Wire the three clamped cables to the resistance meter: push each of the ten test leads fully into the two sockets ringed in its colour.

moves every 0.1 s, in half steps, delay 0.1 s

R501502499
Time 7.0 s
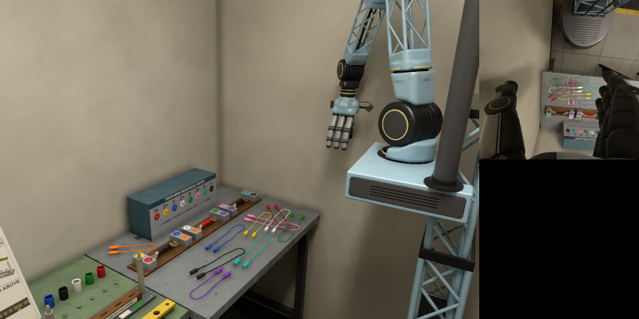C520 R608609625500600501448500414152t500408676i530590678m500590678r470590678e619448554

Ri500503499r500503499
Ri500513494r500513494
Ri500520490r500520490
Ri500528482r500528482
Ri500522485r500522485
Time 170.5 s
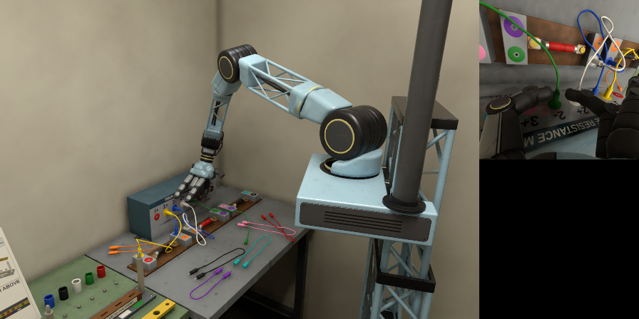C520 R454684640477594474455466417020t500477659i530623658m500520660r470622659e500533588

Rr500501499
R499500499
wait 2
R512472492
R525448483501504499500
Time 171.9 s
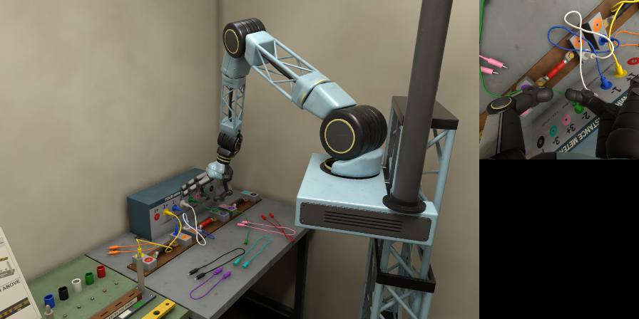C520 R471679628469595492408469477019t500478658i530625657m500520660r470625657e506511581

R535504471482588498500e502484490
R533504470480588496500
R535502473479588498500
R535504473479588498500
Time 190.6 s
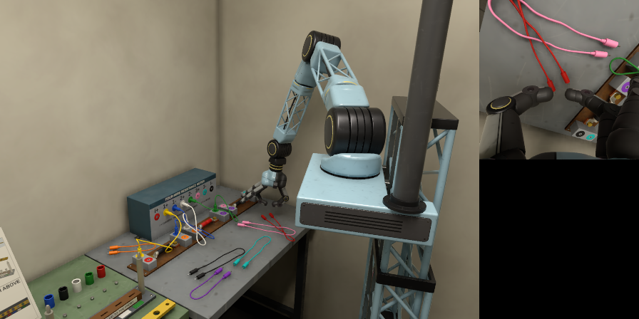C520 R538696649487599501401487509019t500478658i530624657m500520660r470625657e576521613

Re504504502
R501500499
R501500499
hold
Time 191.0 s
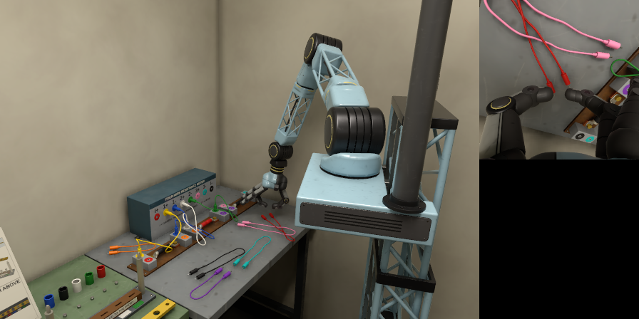C520 R538697649486599502401486508019t500478658i530624657m500520660r470625657e578523614

hold
R501502499503498500500
R509518498508480500500
R519536497514462501500
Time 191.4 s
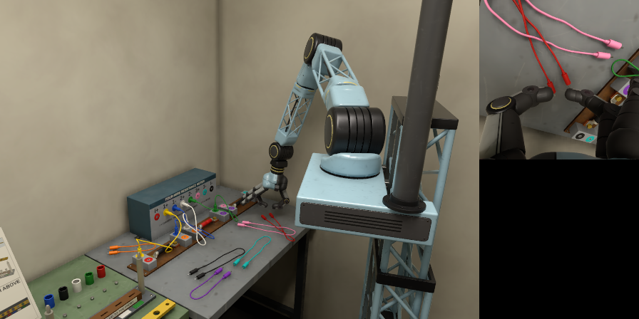C520 R538698649486599503401485506019t500478658i530624657m500520660r470625657e578523614

R521548497518456502500
R519548497518458502500
R510544496511474501500
R503536497t500502500m500498500
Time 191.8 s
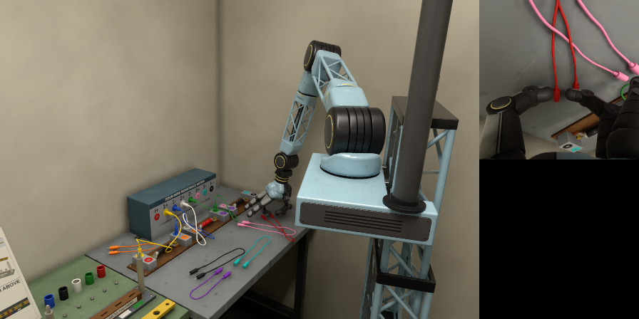C520 R542708648483598509405486474019t500478658i530624657m500520660r470625657e578529616

R501522501t500505500m500495500
hold
Rm500495500
Rt500503501m500495500
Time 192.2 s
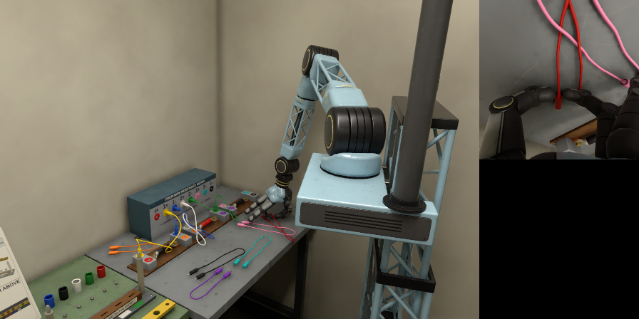C520 R543711649483598510405486473011t500482657i530624657m500516660r470625657e577533617

hold
Rt500503500m500496500
Rt500504500m500496500
Rt500504500m500496500
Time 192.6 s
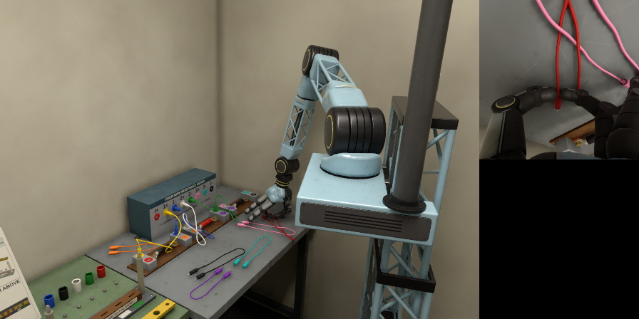C520 R542711649483598510405486473004t500485658i530624657m500511659r470625657e577533617

R499502499t500504500m500496501
R499500499t500499500m500500501
R499492499t500502498i500497502m500496497r500498502
R499480499i500495504m500495496r500497503
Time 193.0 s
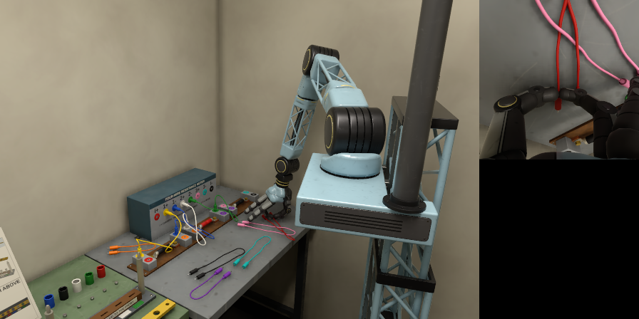C520 R542711649482598510405486473000t500487658i530624657m500509660r470625657e577533617

R500464500t500504498i500494505m500494497r500496503
R500458500t500505498m500494497r500497503
R500470500i500496504m500493497r500498502
Ri500497503m500492496r500495504
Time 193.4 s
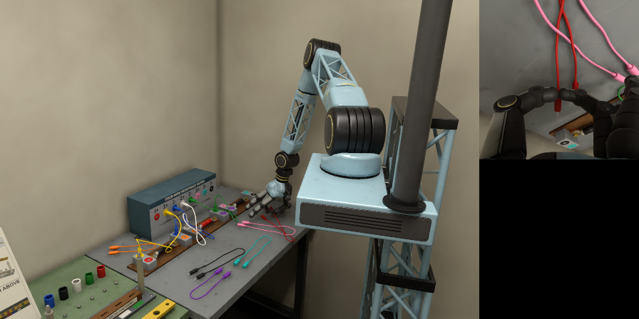C520 R542704649483598510405486473000t500487658i530618662m500509660r470621660e577528615

Rt500505497i500496503m500491495r500497502
Rt500506497i500500499m500490495
Rt500507496i500501499m500490494
Ri500498501m500489493
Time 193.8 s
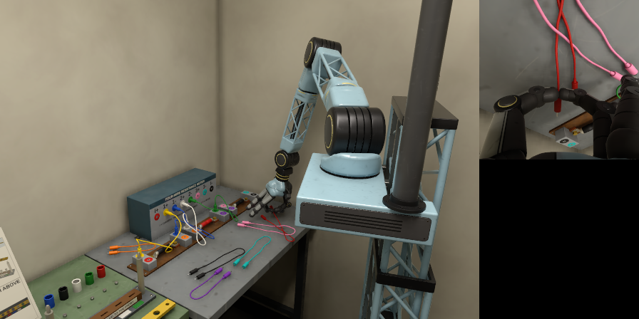C520 R542704648483598510405486473000t500487658i530615664m500509660r470613667e578526615

R500494497
R496472487t500508495i500496503m500487492r500505496
R493446474
R489424467t500509495i500498502m500486491r500504497
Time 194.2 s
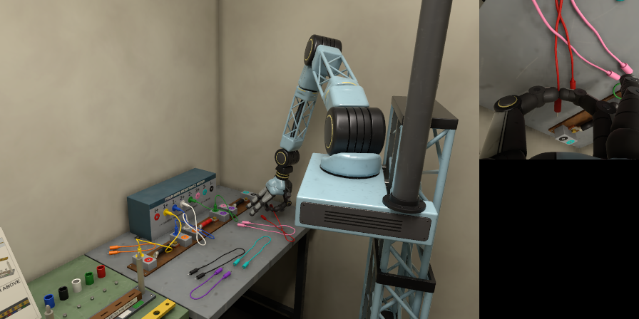C520 R542700647483598510405486473000t500488658i530613666m500509660r470613667e578524614

R489414464
R490406468t500510494i500497502m500484490
R491404473i500499500r500502498
R493402477t500511493i500499500m500483489
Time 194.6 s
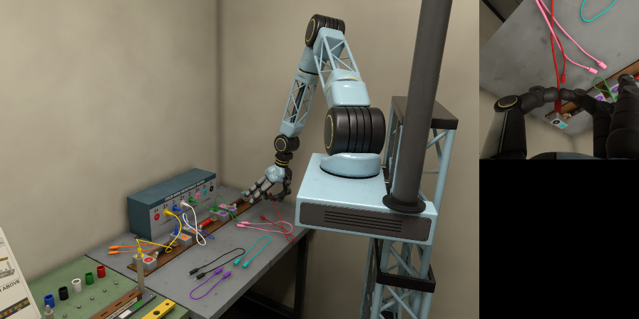C520 R540681640483598511405486473000t500488658i530611668m500509660r470614666e577507606

R494402478i500498501m500482488
R494402478
R493402480t500512492i500497502m500481487r500504497
R494406481
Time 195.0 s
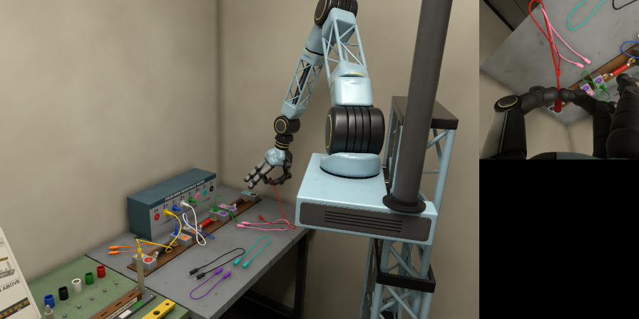C520 R539663636483598511405487473000t500488658i530609669m500509660r470611668e582490594

R495412483t500513492i500498501m500479486r500504497
R496428487
R496446490t500514491i500498501m500478485r500502498
R497472494
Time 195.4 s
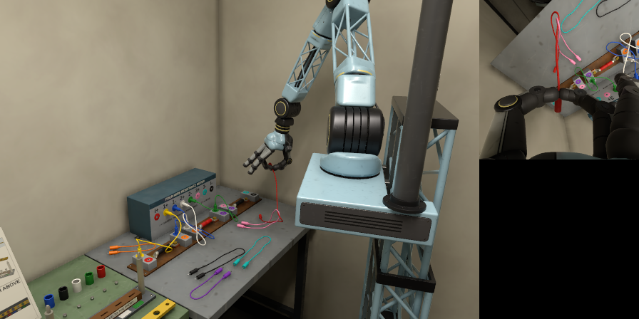C520 R538645632483598511405487473000t500488658i530607670m500509660r470611668e588477582

Rt500515490i500498501m500476483r500502498
hold
Rt500516489i500498502m500475482
hold
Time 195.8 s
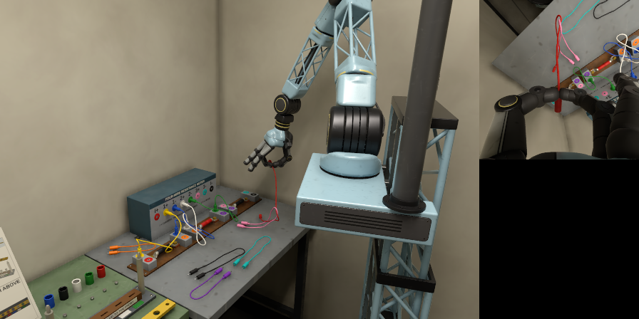C520 R537641631483598510405486473000t500488658i530605671m500509661r470607671e590475579

Rt500517489i500497502m500474481r500505497
hold
R500496500t500517488i500499500m500472480r500504497
R499474499t500518487i500498501m500471478
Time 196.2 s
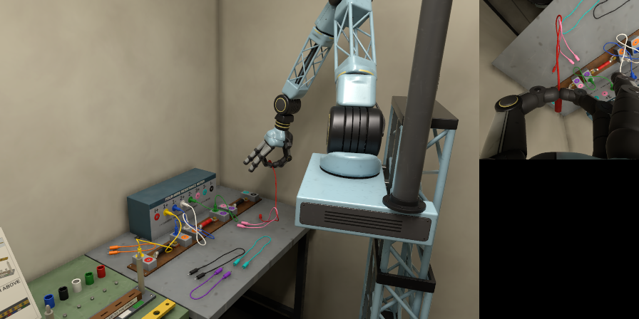C520 R537641631483598510405486473000t500489658i530602673m500509661r470609670e590476579

R499448496
R500428494
R502418493t500519486i500498501m500470476r500503498
R500416494
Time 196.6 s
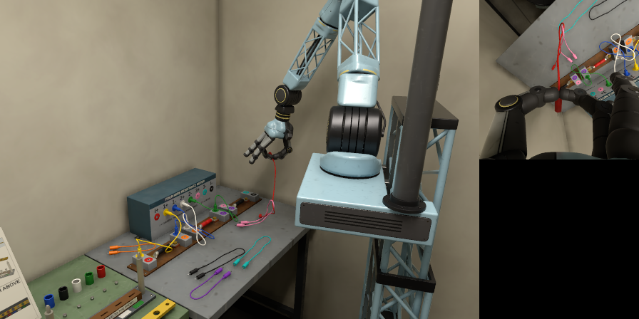C520 R537630630483598510405487473000t500489658i530600674m500509661r470607671e593470572

R500416494t500520485i500497501m500469475r500503498
R499416493
R499418493t500521485i500498501m500467474r500501499
R500418494e486464431
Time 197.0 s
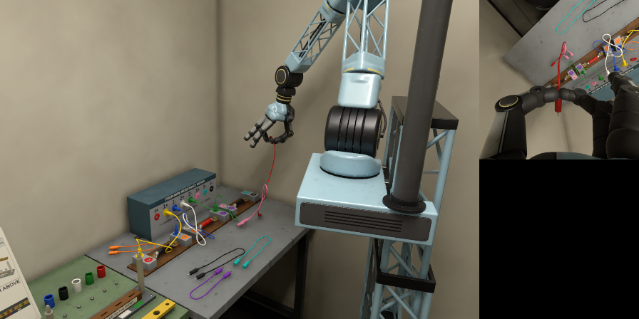C520 R537612628483598510405487473000t500489658i530597675m500509661r470608671e596462559

R502418496t500522484i500498501m500466472e467462428
R497418494e458462427
R497424494e458468433
R500438497e463476444
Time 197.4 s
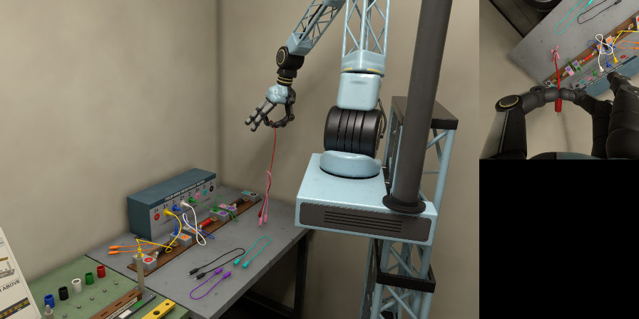C520 R537594627483598510405486473000t500489659i530596676m500509661r470604673e591454543

R501452499e471484459
R501474499e483492478
hold
hold
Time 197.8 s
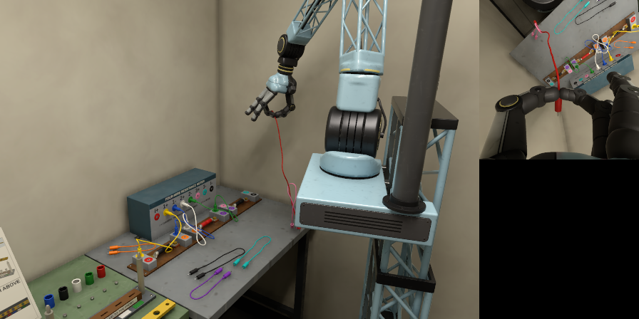C520 R537586626483598510405486473000t500489659i530596676m500509662r470604673e585450534

hold
R499500499
hold
hold
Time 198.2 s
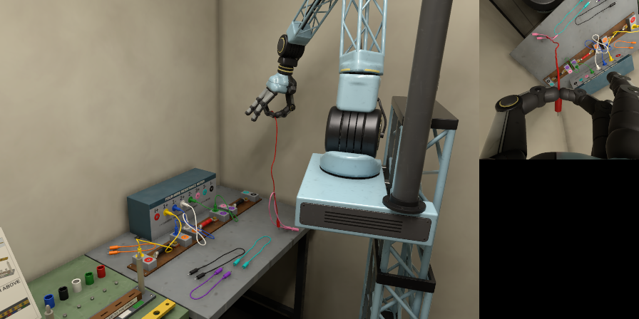C520 R537586626483598510405486473000t500489659i530596676m500509662r470604673e585450534

hold
hold
hold
hold
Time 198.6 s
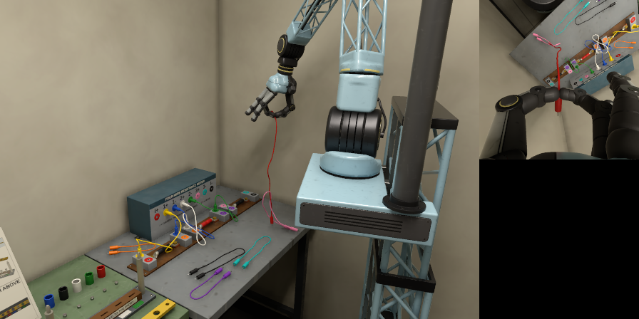C520 R537586627483598510405486473000t500489659i530596676m500509662r470604673e585450534

hold
hold
hold
hold
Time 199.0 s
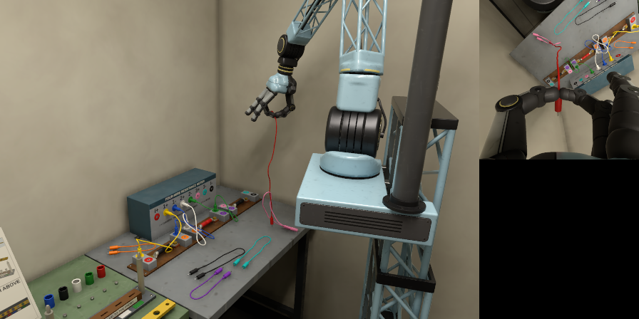C520 R537586627483598510405486473000t500489659i530596676m500509662r470604673e585450534

hold
hold
hold
hold
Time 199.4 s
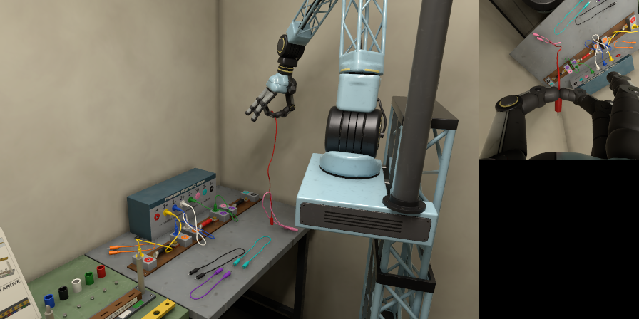C520 R537586627483598510405486473000t500489659i530596676m500509662r470604673e585450534

hold
hold
hold
R481498515
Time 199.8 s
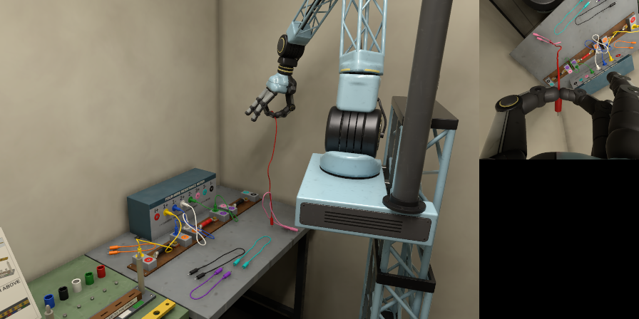C520 R537586627483598510405486473000t500489659i530596676m500509662r470604673e585450534

R462496529
R451496536
R451494536
R456482529
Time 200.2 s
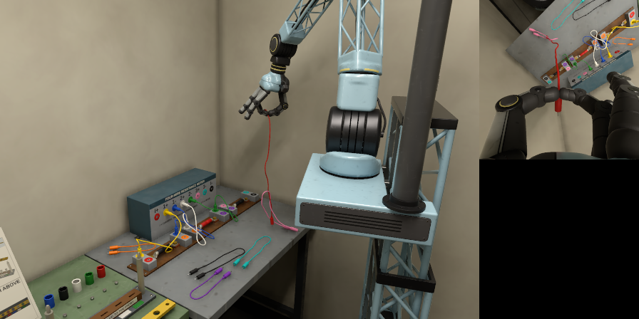C520 R529586632483598510405486473000t500489659i530596676m500509662r470604673e584452539

R459470526
R465460524
R472454520
R481446515
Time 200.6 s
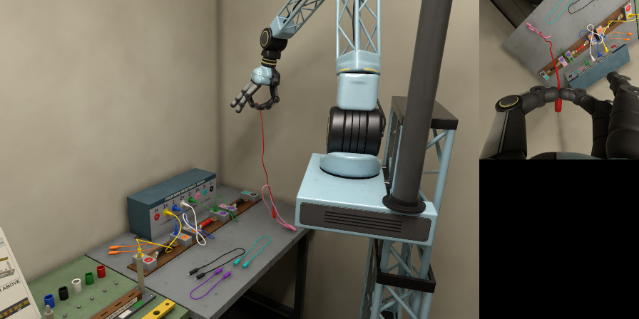C520 R521579638483598510405486473000t500489659i530596676m500509662r470604673e582453544

R488442508
R496444504
R497454503
R497472503
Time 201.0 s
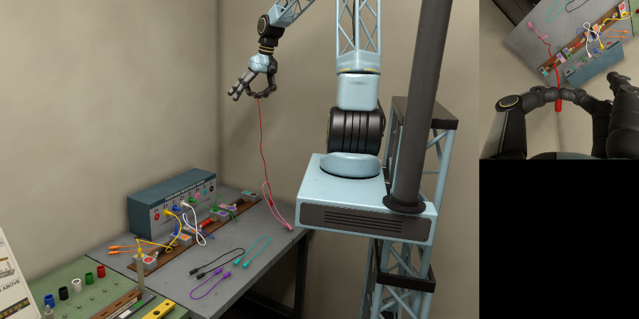C520 R519568639483598510405486473000t500489659i530596676m500509662r470604673e580452540

hold
hold
hold
hold
